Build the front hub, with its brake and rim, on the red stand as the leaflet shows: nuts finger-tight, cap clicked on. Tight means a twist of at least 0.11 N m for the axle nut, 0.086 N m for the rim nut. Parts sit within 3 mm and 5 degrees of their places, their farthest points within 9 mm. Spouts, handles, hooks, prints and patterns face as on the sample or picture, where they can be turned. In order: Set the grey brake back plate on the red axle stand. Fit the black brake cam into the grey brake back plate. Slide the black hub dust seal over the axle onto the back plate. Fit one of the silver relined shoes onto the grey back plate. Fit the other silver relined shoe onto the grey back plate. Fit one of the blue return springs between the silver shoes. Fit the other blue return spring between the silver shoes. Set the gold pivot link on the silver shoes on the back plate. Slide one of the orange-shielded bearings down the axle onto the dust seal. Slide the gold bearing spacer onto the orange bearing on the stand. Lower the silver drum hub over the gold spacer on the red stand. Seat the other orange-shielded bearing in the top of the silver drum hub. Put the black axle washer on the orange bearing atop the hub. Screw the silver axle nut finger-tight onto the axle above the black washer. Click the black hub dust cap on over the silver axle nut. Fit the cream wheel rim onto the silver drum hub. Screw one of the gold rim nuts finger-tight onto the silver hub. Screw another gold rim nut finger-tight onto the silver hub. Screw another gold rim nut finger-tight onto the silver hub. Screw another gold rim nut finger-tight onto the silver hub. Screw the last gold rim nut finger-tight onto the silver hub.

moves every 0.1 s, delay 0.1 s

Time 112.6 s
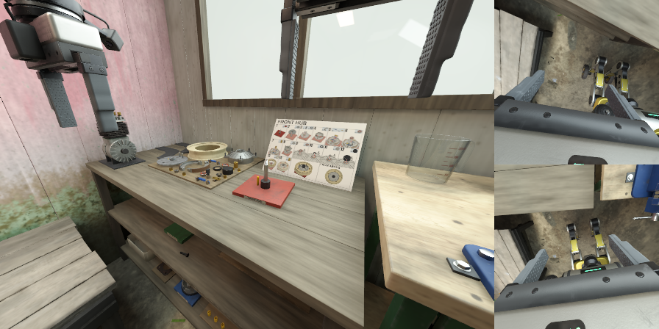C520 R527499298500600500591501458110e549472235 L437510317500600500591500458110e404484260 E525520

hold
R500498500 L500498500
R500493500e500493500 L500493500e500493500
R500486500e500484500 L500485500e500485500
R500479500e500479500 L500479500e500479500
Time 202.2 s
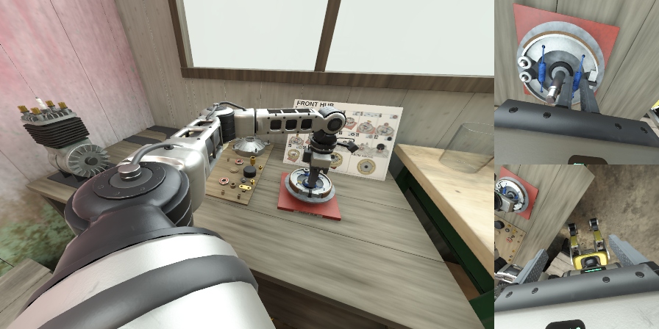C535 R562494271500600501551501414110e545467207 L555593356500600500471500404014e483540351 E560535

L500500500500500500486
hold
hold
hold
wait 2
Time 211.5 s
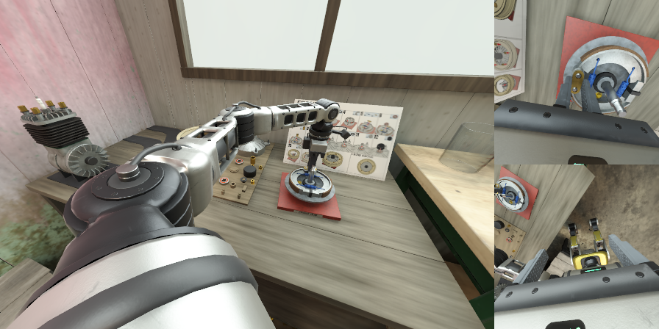C535 R562494271500600501551501414110e545467207 L561594378500600500474500403018e495540349 E560535

hold
hold
L500502500500500500510
L500502500500500500509
hold
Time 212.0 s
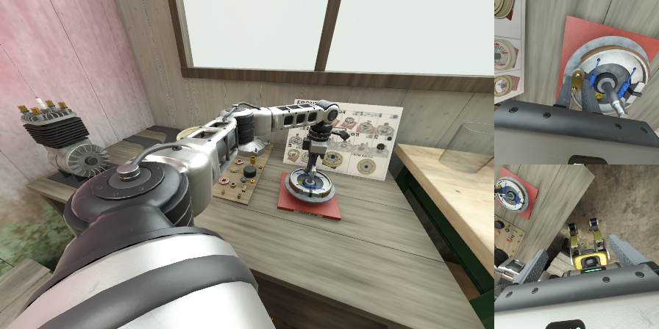C535 R562494271500600501551501414110e545467207 L561595378500600500474500403028e495540349 E560535

hold
L500489500e501492501
L501471500e499485500
L496464500500500500531
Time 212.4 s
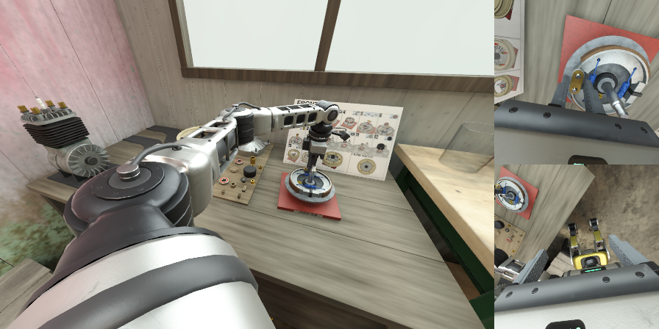C535 R562494271500600500551501414110e545467207 L561594377500600500474500403027e495539349 E560535

L486473500
L472485500500499500500
L459494500500498500500
L450501500500498500500
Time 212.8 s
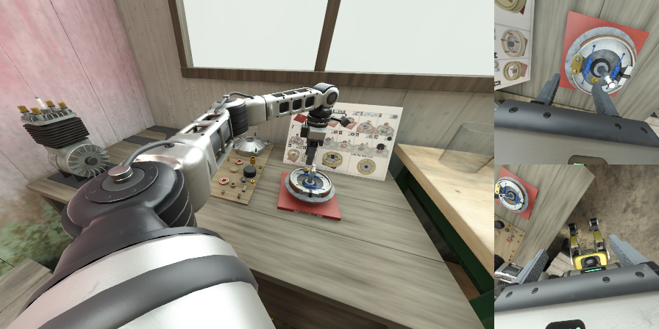C535 R562494271500600501551501414110e545467207 L555582378500600500474500403058e488535351 E560535

L447505500499498500500
L448508500499497500500
L448510500
L449512500500498501500
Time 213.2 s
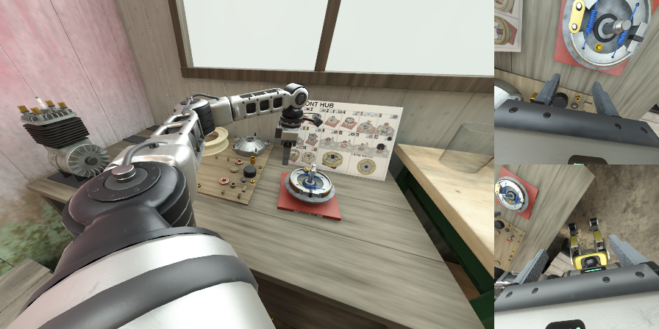C535 R562494271500600501551501414110e545467207 L533584378501600500478500402058e466536351 E560535

L449513500500498501500
L449514500500498500500
L449515500500498500500
L450517500500498501500
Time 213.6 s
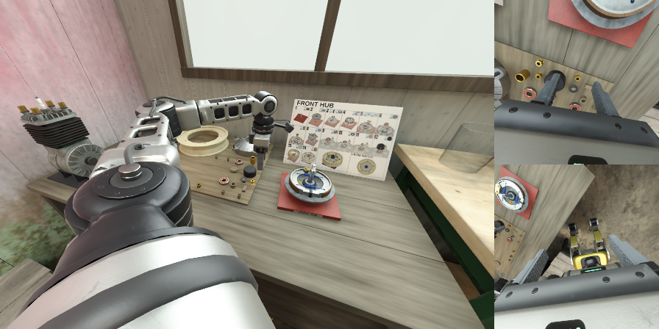C535 R562494271500600501551501414110e545467207 L512589378500600500481501402058e446536346 E560535

L451519500499498501500
L453519500499498500500e468497480
L456519500500498500500e472499480
L463516500
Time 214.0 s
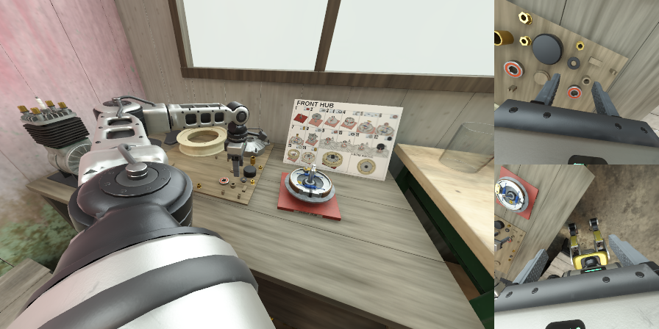C535 R562494271500600501551501414110e545467207 L490597378500600500484500401058e431533338 E560534

L472513500500499500500
L483508499
L493503500
L499501500500500501500
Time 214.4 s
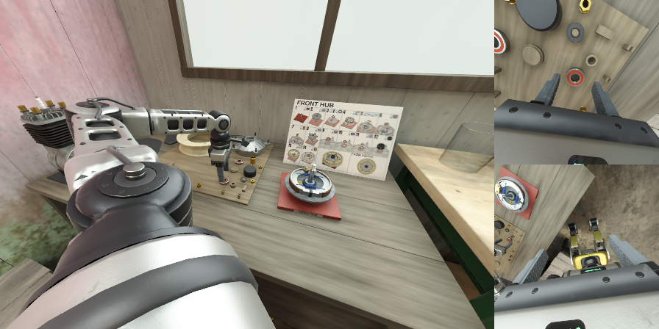C535 R562494271500600501551501414110e545467207 L479602378500600500485500401058e424532332 E560535

hold
hold
L500505501500499500500
L500511503
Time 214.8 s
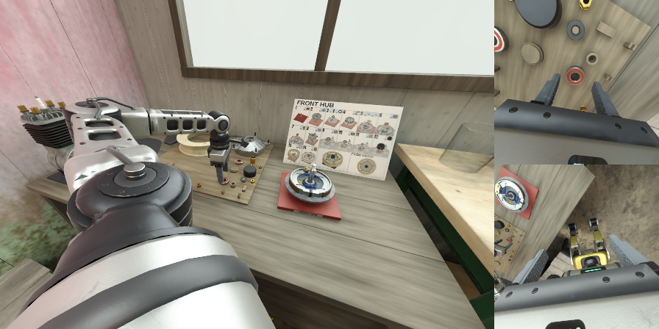C535 R562494271500600501551501414110e545467207 L478602378499600500486500401058e424532332 E560535

L500514502
L501512501
L500511500
L500510500
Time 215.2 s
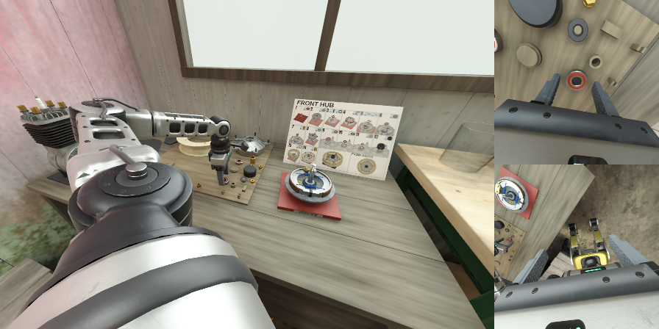C535 R562494271500600501551501414110e545467207 L478607378499600500486500401058e426533333 E560535

L500506500
L500502500
hold
L500500500500500500460
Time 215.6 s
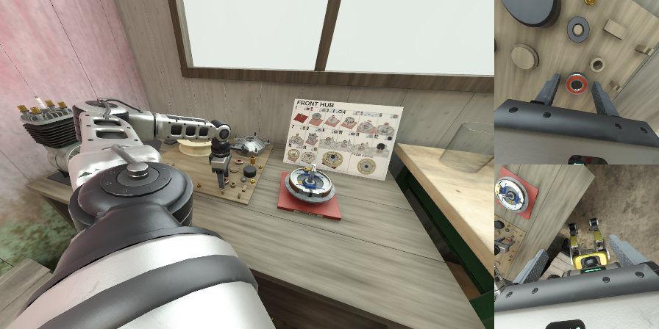C535 R562494271500600501551501414110e545467207 L478610378499600500486500401058e426533333 E560535

L500500500500500500460
L500500500500500500460
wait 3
L500499500
L500493500
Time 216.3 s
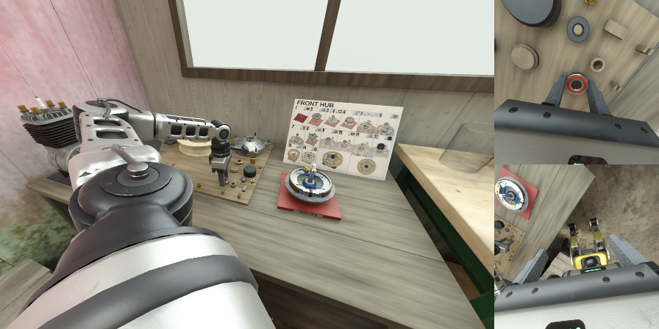C535 R562494271500600501551501414110e545467207 L478610378499600500486500401039e426533333 E560535

L502485500
L509479498500497500500
L518475497500493500500
L530473495500488500500
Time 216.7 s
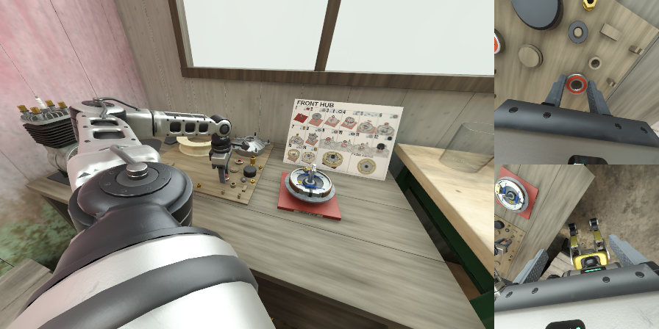C535 R562494271500600501551501414110e545467207 L479605378499600500488500401039e426532333 E560535

L540471492500485500500
L546471491500483500500
L547473491500482499500
L548475491500482499500
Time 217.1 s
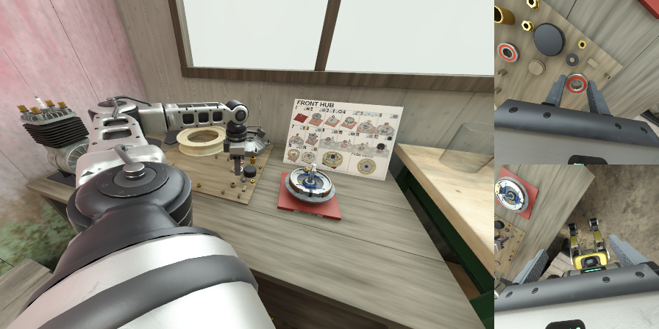C535 R562494271500600501551500414110e545467207 L495593375499600500508500400039e433534339 E560535

L549476491500482500500
L550478491500481500500
L550480491500481500500e543498516
Re499499500 L550483490500481500500e544495513
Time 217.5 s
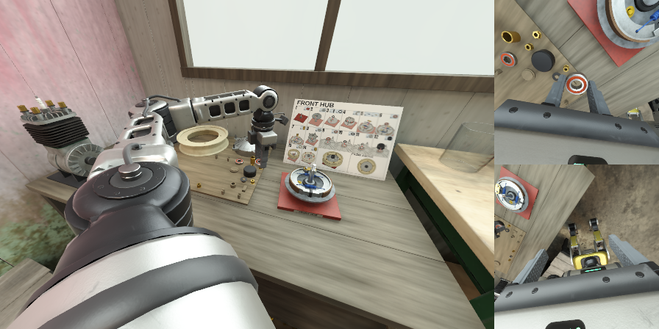C535 R562494271500600501551500414110e545467207 L516582371500600500535500406039e448535347 E560535

L551484490500481499500
L550487491500481499500
L550489491500481500500
L548495491500481500500
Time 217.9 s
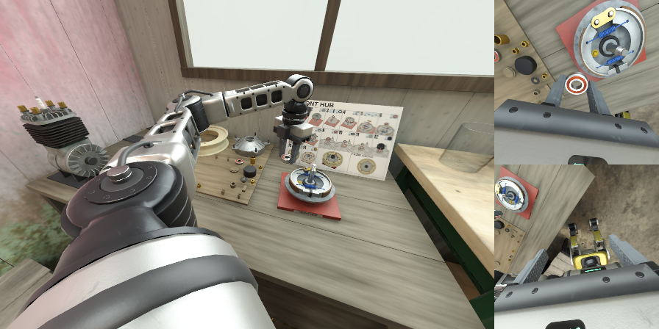C535 R562494271500600501551501414110e545467207 L537576367500600500559500420039e468534351 E560535

L545500491500483500500
L532507494501488500500
L519510497501493499500
L508508499500497499500
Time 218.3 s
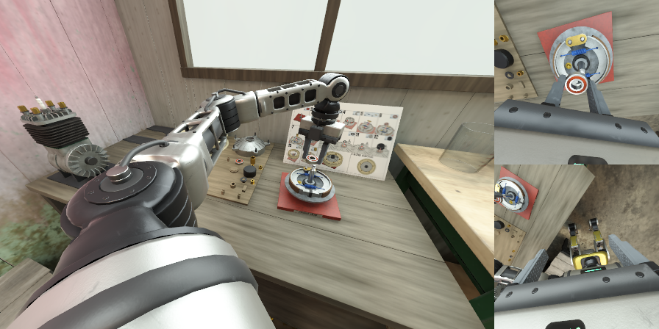C535 R562494271500600501551501414110e545466207 L555575364499600500577501436039e486533351 E560535

hold
L500500500500500500500
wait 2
L499500500
L499502500
